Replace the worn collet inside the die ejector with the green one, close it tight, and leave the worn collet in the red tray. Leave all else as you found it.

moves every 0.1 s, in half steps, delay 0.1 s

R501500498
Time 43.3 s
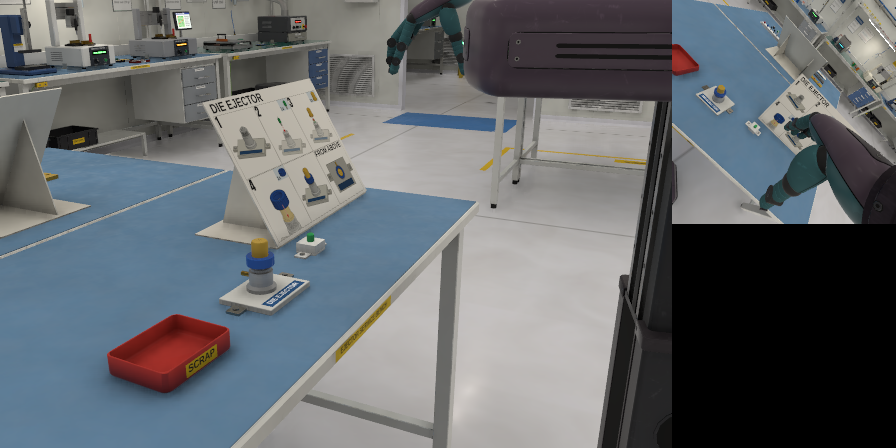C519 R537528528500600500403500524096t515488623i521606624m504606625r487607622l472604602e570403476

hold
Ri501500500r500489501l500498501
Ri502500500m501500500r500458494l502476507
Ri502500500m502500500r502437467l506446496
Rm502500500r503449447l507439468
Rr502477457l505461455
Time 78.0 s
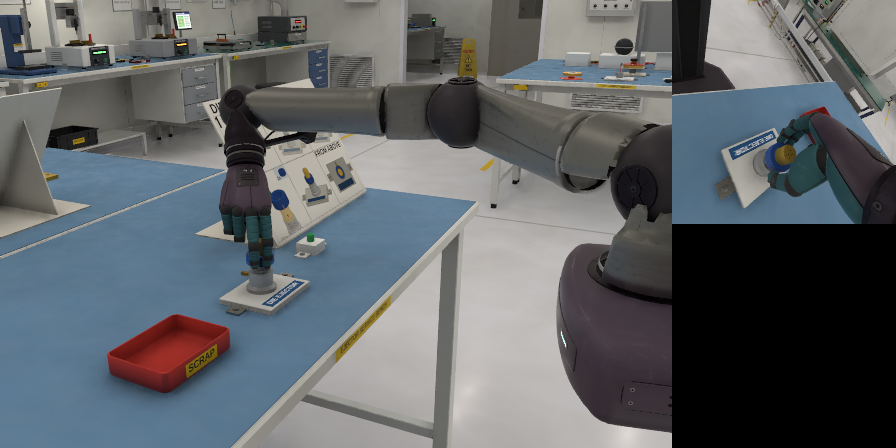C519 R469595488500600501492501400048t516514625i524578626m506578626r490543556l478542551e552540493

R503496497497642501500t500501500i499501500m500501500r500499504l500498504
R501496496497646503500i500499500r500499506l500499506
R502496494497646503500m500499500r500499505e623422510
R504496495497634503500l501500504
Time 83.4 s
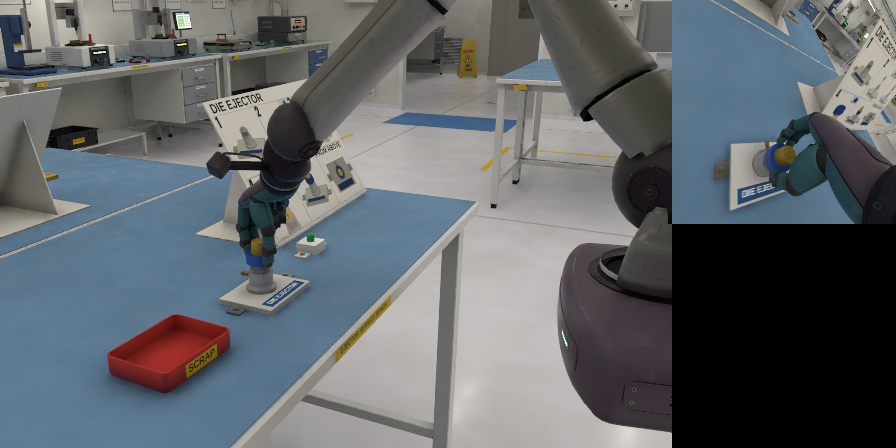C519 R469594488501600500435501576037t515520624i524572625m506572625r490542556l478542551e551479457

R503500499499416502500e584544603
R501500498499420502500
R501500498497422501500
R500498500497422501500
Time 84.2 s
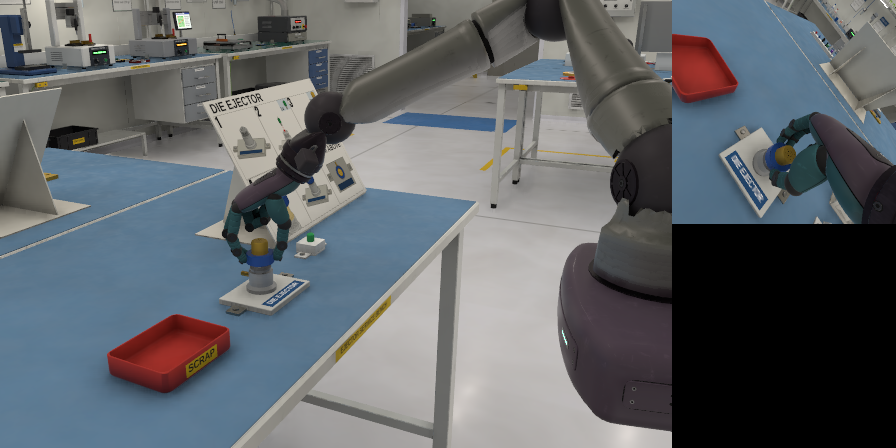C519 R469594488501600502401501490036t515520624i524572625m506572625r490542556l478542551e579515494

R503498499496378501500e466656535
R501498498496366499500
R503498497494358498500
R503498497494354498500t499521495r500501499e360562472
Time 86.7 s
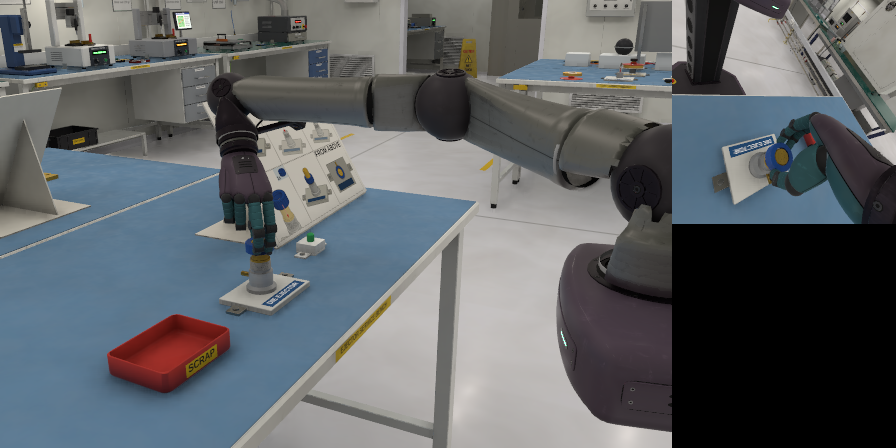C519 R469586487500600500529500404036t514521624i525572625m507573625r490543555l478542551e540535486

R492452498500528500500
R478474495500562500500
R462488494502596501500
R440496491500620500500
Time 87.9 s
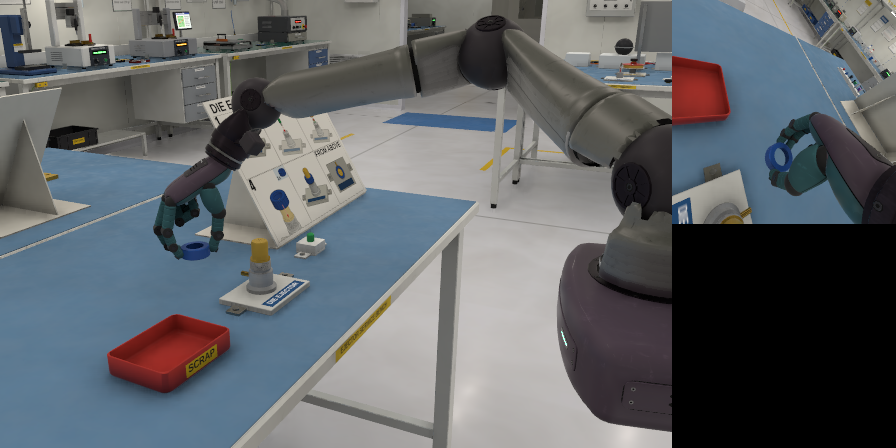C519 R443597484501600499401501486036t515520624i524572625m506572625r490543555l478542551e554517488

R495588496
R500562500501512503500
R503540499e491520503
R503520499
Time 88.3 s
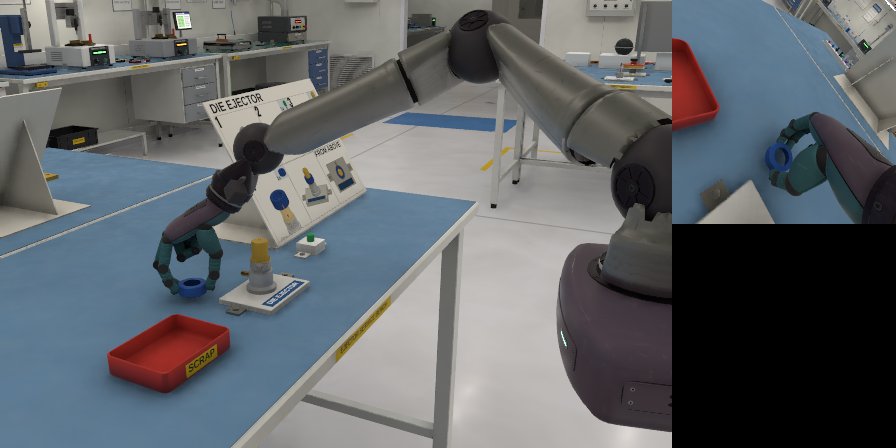C519 R442607484500600500400500494036t515520624i524572625m506572625r490543555l478542551e550518487

R501510498
hold
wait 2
Rt501512498i499494499m500495499
Rt500501500i500499500m500499500
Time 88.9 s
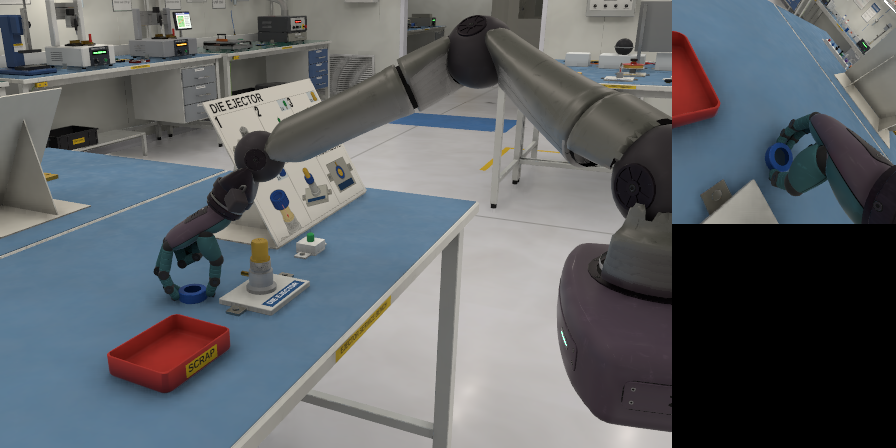C519 R442608484500600500400500494039t515518624i525573625m506573625r490543555l478542551e550519487

Rt500498500i500502500m500502500
R503494499t500496500i500504500m500504500
R503472499t500496500i500506500m500506500r500499502l500499501
R504440499500502500500i499505500r500498504l500498504
R511404499500516500500r500498507l501498506
R525384502500534500500i499500500l500499504
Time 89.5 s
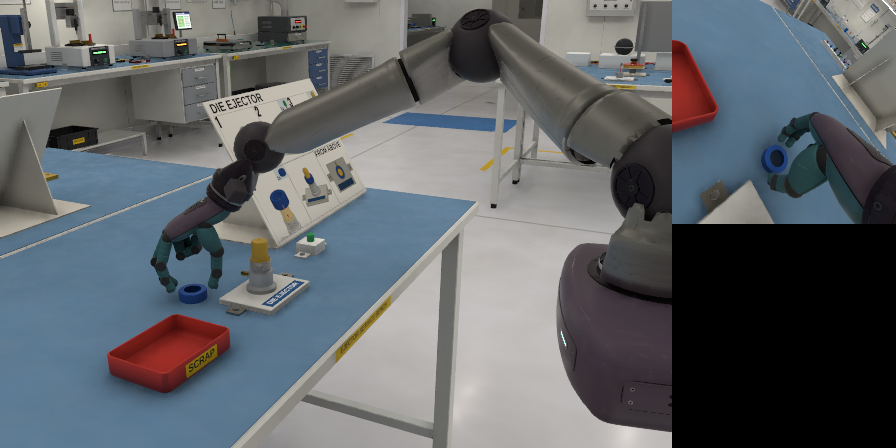C519 R443600484500600500400500496049t515515624i524579625m506579625r490541560l478540554e551514486

R551386504500562500500l500500502
R576400506501584498500r500500502l500500502e514314366
R594424509501602498500t500501500r500500502e498324329
R599448513500610500500e484358321
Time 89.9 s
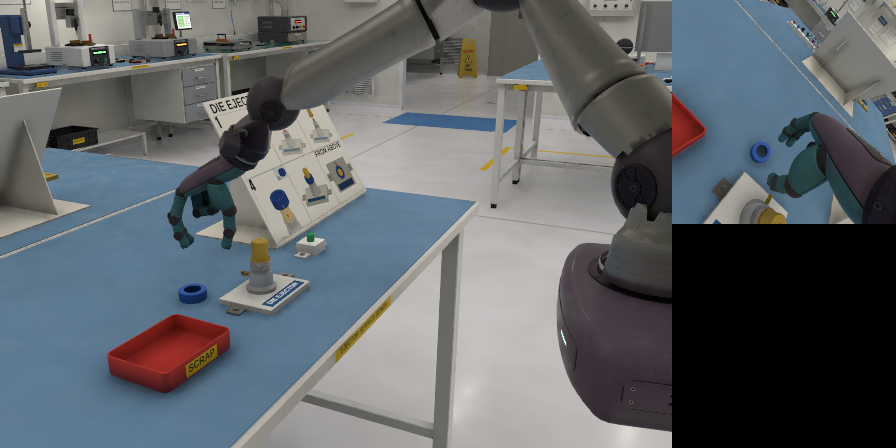C519 R453584485501600500407501536049t515514624i523578625m506579625r490541564l478540558e554486467

R598468515501612503500r500500502l501500501e476400335
R584482514501602503500e474440374
R563494512504588501500e473470415
R539520508502560501500l500499501e466496455
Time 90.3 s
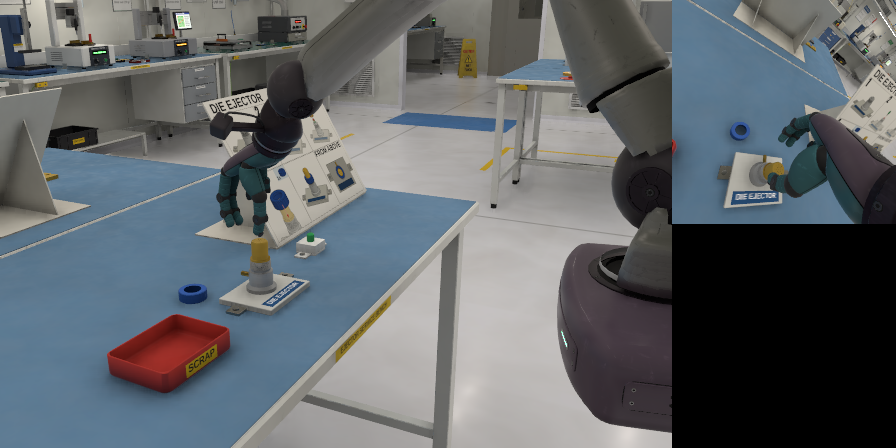C519 R467581487500600499442501581048t515515624i523578625m506579625r490541565l479540559e550472445

R520548504e457514482
R508558501501514498500e459522497
R504550499
R503530499
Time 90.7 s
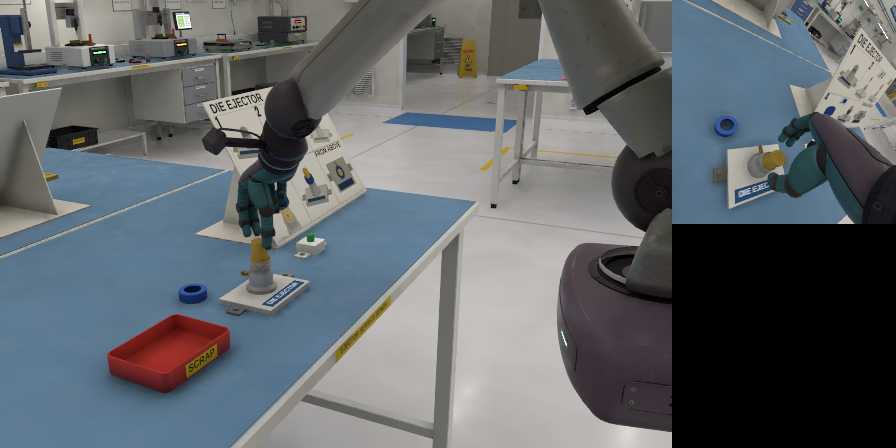C519 R469588487500600500454500589048t515515624i523578625m506579625r490541566l479539559e544475443

hold
hold
hold
R503500499
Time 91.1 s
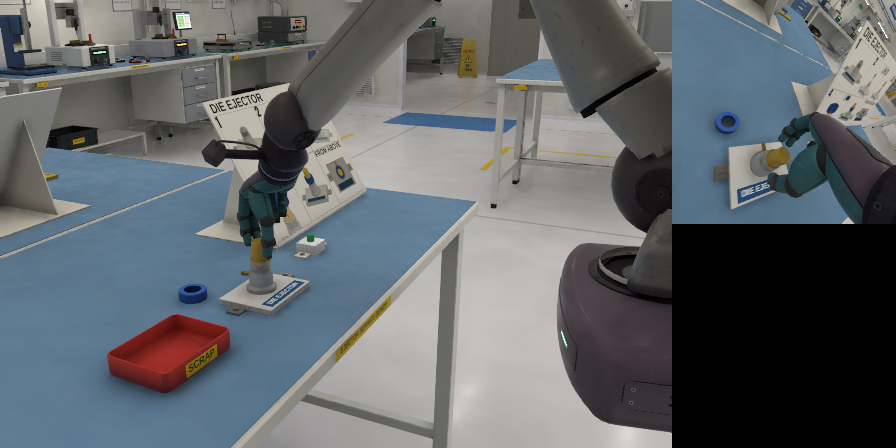C519 R469590487500600500455500589048t515515624i523578625m506579625r490541566l479539559e543475443

hold
Rt500505500i500495500m500495500
hold
Rt500505500i500495500m500495500
Rt500504500i500495500m500495500
Rt500504500i500495500m500495500
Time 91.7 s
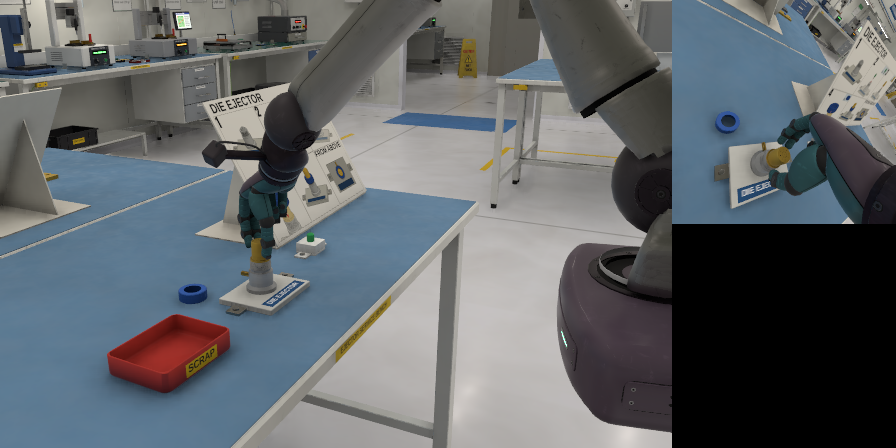C519 R469590487500600500455500589038t515520624i523573625m506574625r490541566l479539559e543475443

Rt500504500i500495500m500495500
Rt500504500i500495500m500495500
Rt500504500i500495500m500495500
Rt500504500i500495500m500495500
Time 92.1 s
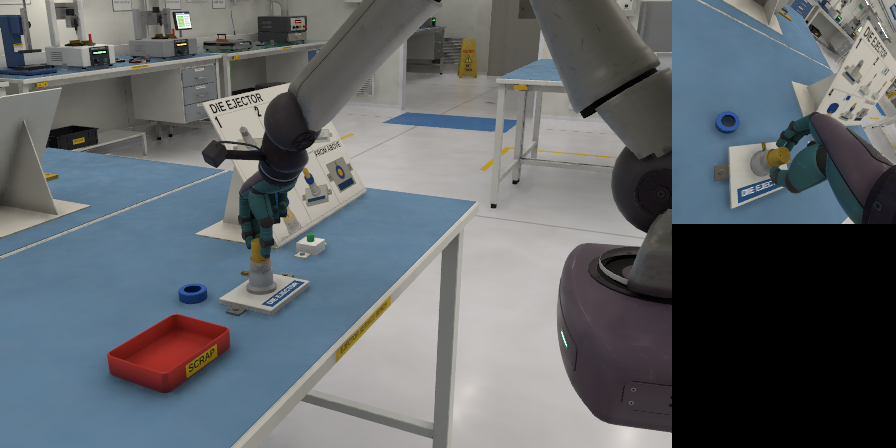C519 R469590487500600500455500589026t515525624i524566626m506566625r490541566l479539559e543475443

Rt500505500i500499500m500495500
Rt500505500m500500499
Rt500502500m500501500
Rt500506498i500494498m500496498
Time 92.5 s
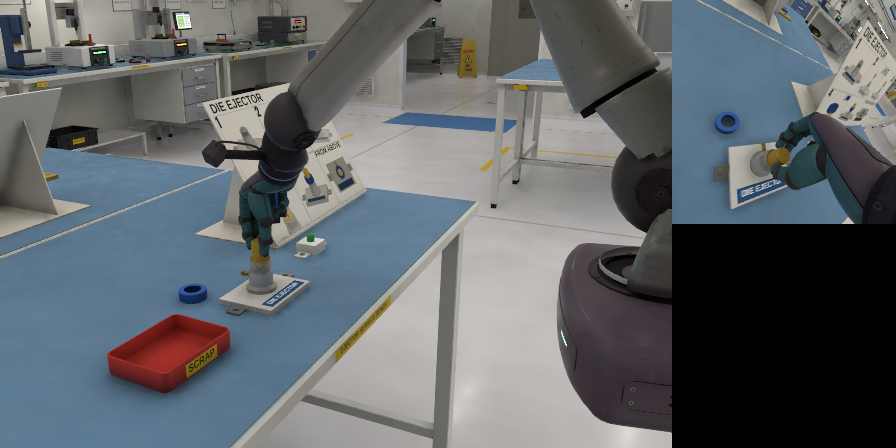C519 R469590487500600500455500589022t516529625i524566626m506566625r490541566l479539559e543475443

Rt501512496i499490497m499491497r500500497l500500498
Rt501513496m499490497l501500497
Rm500492497
R503494499r500500497l501501497
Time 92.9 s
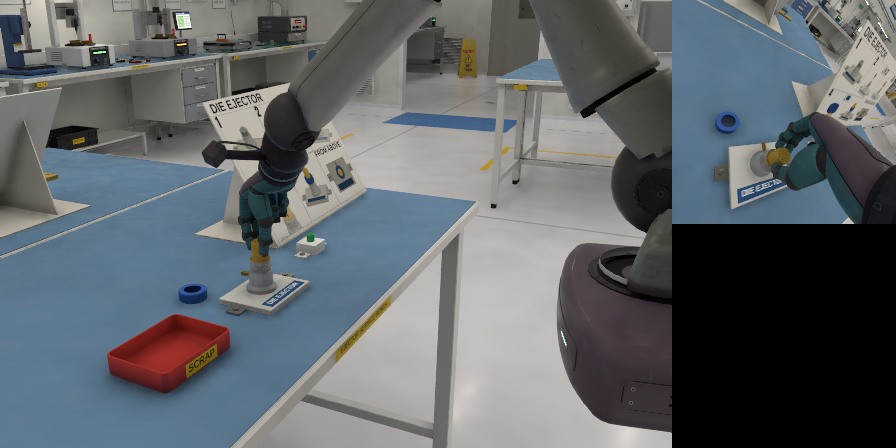C519 R469590487500600500455500589018t516530624i524563625m506563625r490540563l479539557e543475443

R503482499
R501464498r500500497l500500498
R501444498i499493498m499493498r500500497l500500498
R499436504500498500500
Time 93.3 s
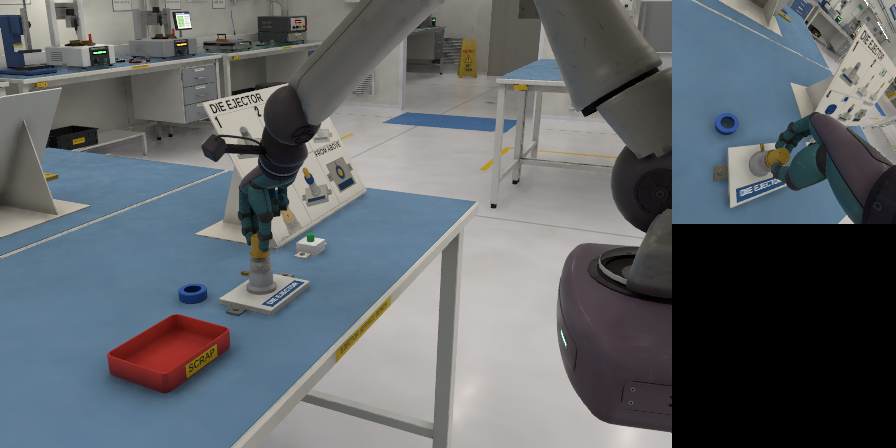C519 R469584487500600500455500589018t515529624i524563625m506563625r491540559l479540554e545474442

R495446515500496500500t501514496r499501497l500501498
R483468534500490500500t501516495i498492498m500492497l500501498
R465488564500484500500t501518494i498491497m500491496
R448510588500476500500t501519494i498490497r500501499l500501499
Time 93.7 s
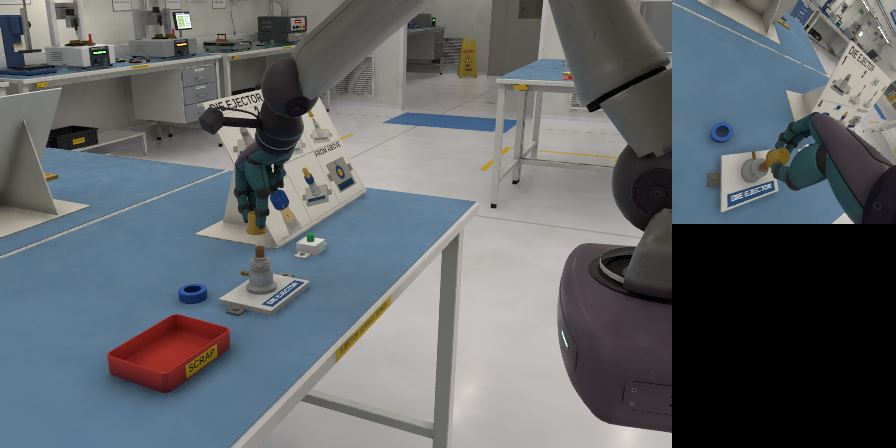C519 R465579493500600500449500586018t516530624i524563625m506563625r490541557l478541552e548473445

R442538601500472500500
R448568597499472502500r500502499e469582597
R459598575499478502500e461588582
R473608550501486503500e456580557
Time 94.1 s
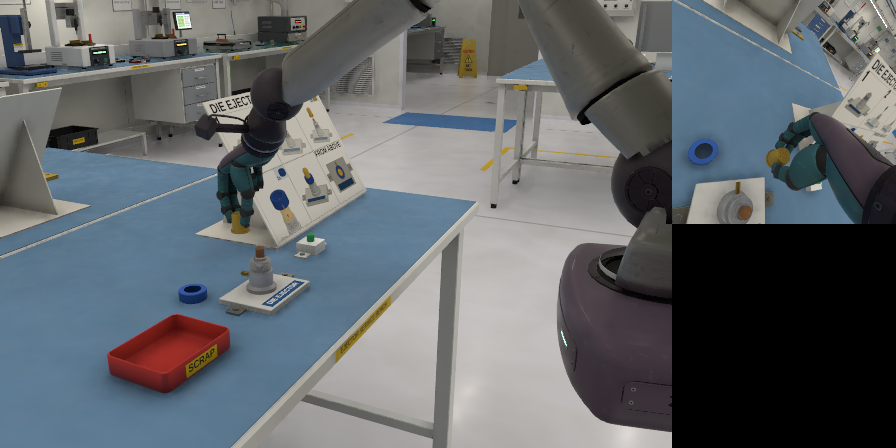C519 R458589507501600499438501579018t515530624i524563625m506563625r490543556l478541551e543485459

R486602525501492503500
R495582509
R500556500
R501532498t501517495i499491498m500492497
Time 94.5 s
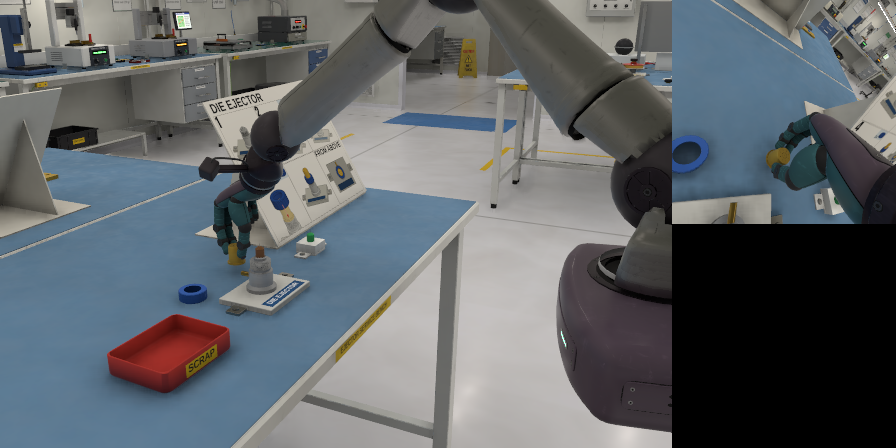C519 R455603510500600500435500576018t515530624i524563625m506563625r490543556l478541551e537494463

R503514499t501513496i499493498m500494497
R503506499
hold
Rm500494498
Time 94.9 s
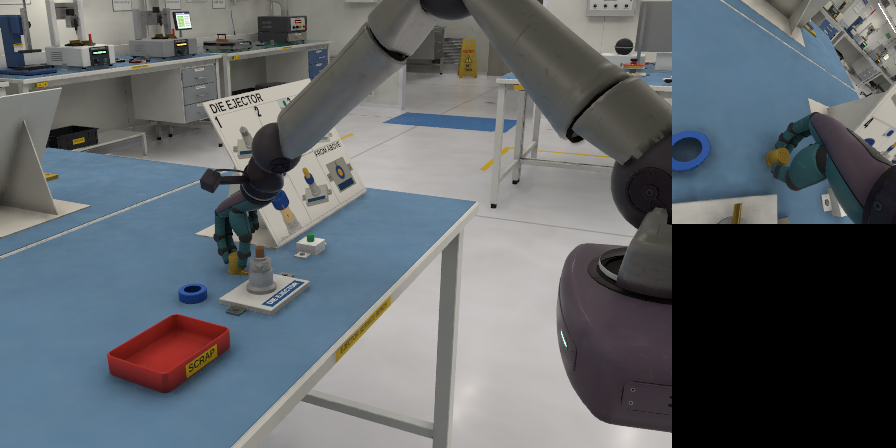C519 R456605510500600500435500576018t515529624i524563625m506563625r490543556l478541551e536495463

hold
Rt501511497i499494498m500495498
Rt500505499i500498499m500498499
Rt500499500i500501500m500501500
Rt500497500i500503500m500503500
R501498498t500495500i500504500m500504500
R501480498i500504500m500504500
R503456499i500504500m500503500r500499502l500499501
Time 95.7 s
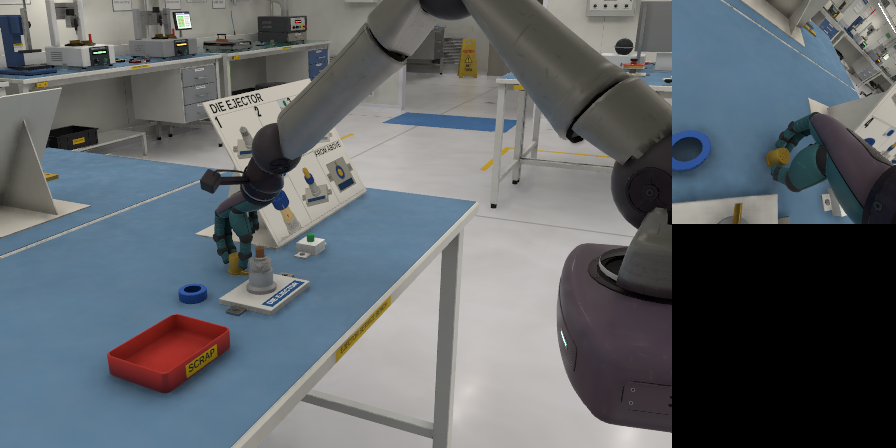C519 R456605510500600500436500576026t515525624i524567625m506567625r490543556l478541551e536495463

R503424499m500502500r500497503l501497503
R506400496r500499505l501498505
R514394477500506500500r500499503l500499503
R527400456500512500500r500500502l500500502e545434460
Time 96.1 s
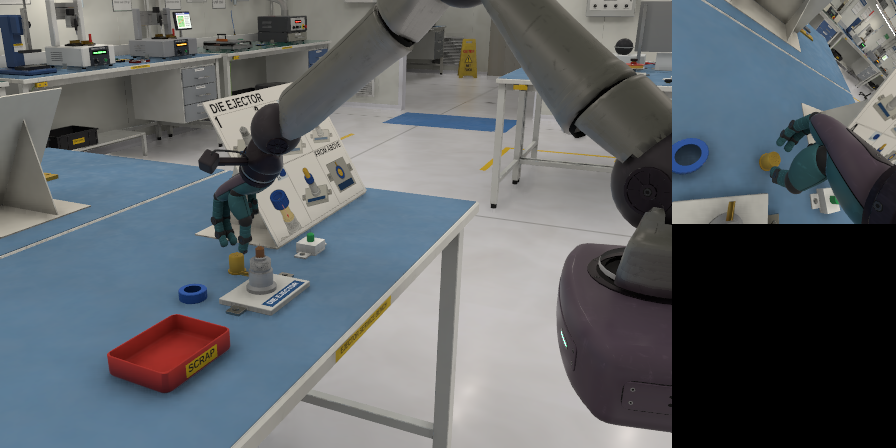C519 R456593510500600500436500577031t515524624i524570625m506570625r490541560l479539555e542488461

R542426428500520500500r500500502l500500502
R558454405500526500500r500500502
R561478402501528498500r500500502
R556492411501526498500r500500502l501500502
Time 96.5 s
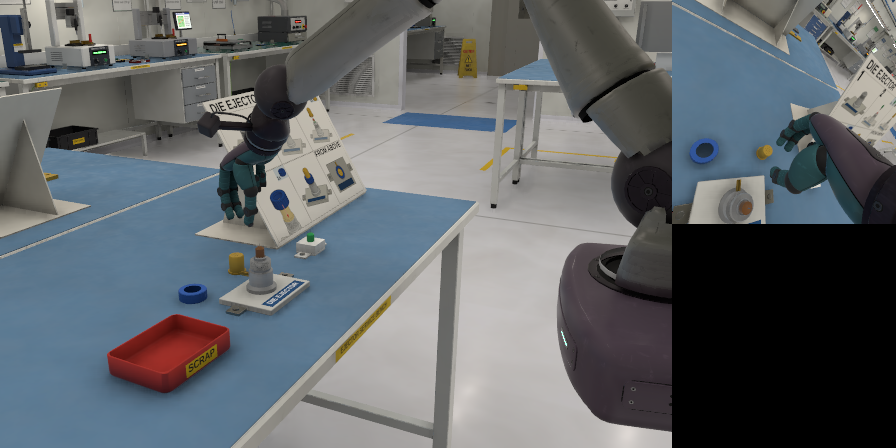C519 R463582498499600500445500583031t515524624i524570625m506570625r490541562l478539557e547476449

R542504436500520500500r500500502
R528514459498512499500r500500502
R515532480l500500501
R507550490r500499501
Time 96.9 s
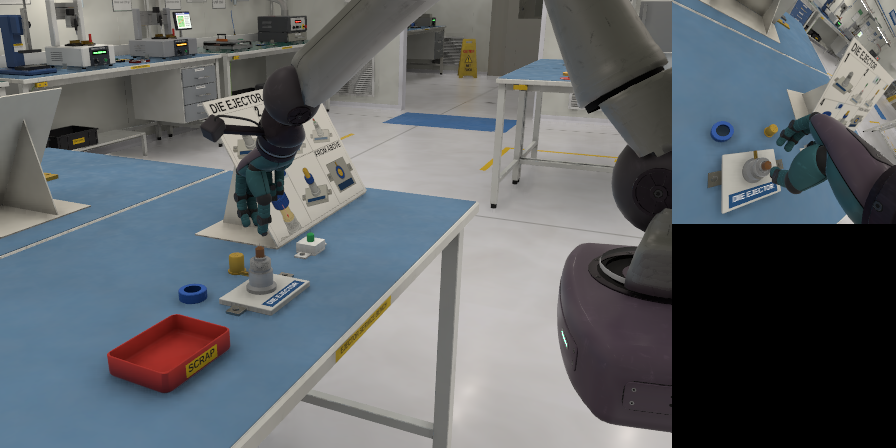C519 R469584488500600500454500589031t515524624i524570625m506570625r490541565l479539559e547473442

R504552495r500499501
R503542499
R502524501
hold
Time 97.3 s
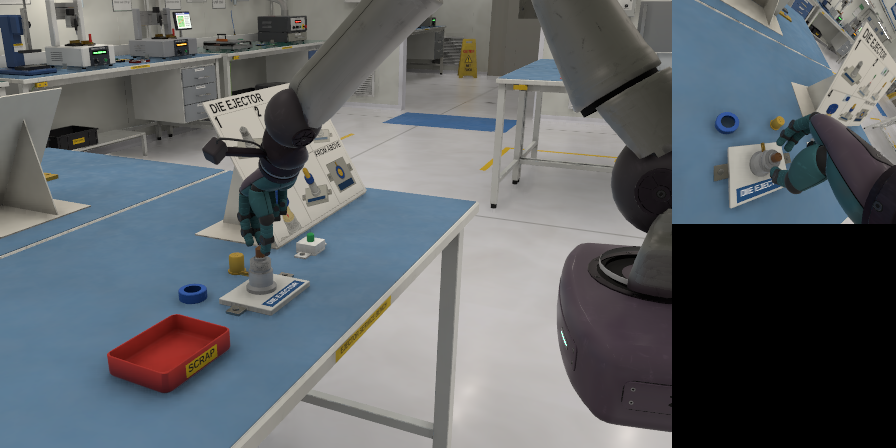C519 R469591487500600500454500589031t515524624i524570625m506570625r490540566l479539559e542476442

hold
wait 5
R501498503
hold
hold
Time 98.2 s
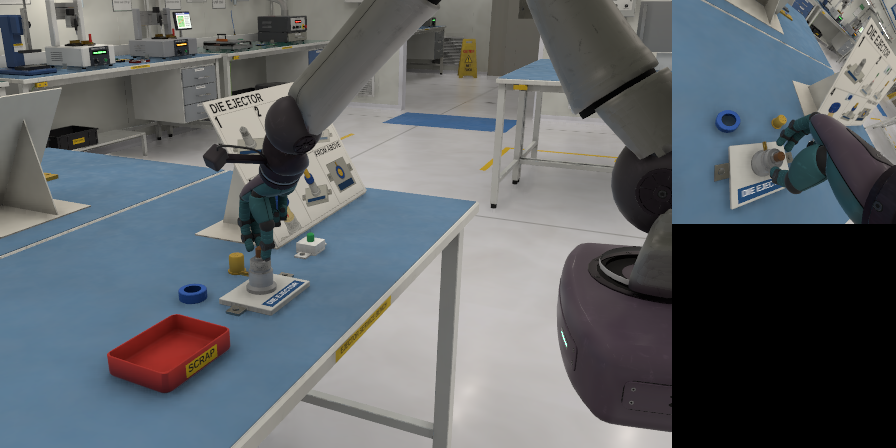C519 R469592488500600500454500589031t515524624i524570625m506570625r490540566l479539559e542476442

hold
Rt500503500i500497500m500497500
Rt500505500i500496500m500495500
Ri500496500
Rt500504500i500496500m500495500
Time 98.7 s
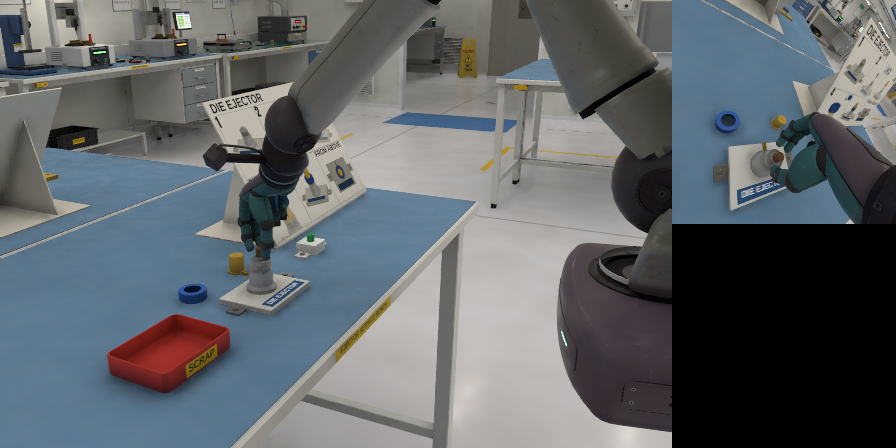C519 R469592488500600500454500589024t515527624i524567625m506566625r490540566l479539559e542476442

Rt500504500i500496500m500495500
Ri500496500m500495500
Rt500504500i500495500m500495500
Rt500504500i500495500m500495500
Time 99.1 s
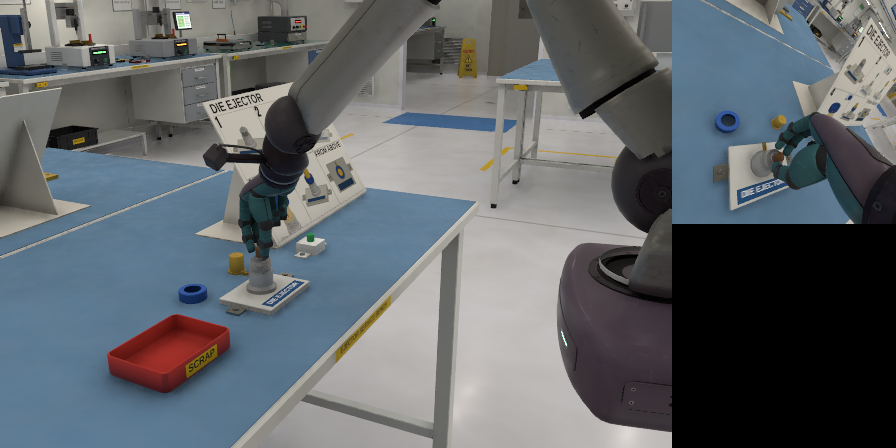C519 R469592488500600500454500589013t515532624i524562625m506560625r490540566l479539559e542476442

Rt500504500i500495500m500495500
Rt500504500i500495500m500495500
Rt500499500i499495500m500499500
Rt500503499i499499499m500498499
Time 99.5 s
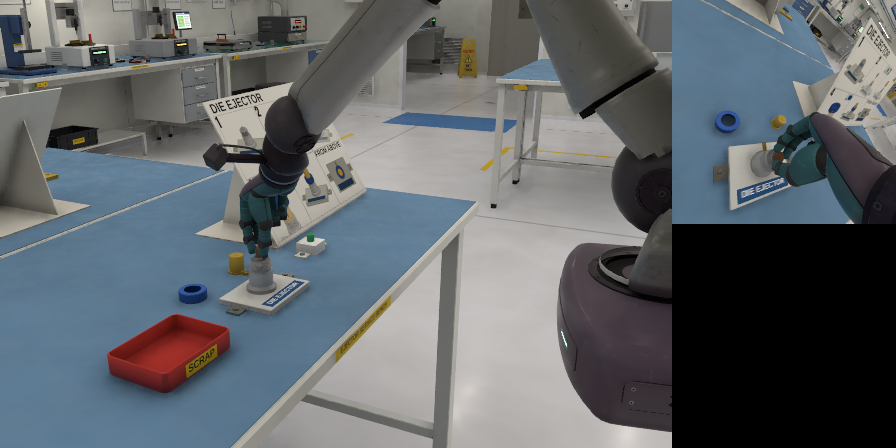C519 R469591488500600500454500589007t515534625i524557626m506556626r490540566l479539559e542476442

R503500499t501510497i499497498m500496497r500501499l500501499
Rt501514496i499496498m500495497r500500497l501500497
R503498499
R502488501t500511497r500500497l501501497
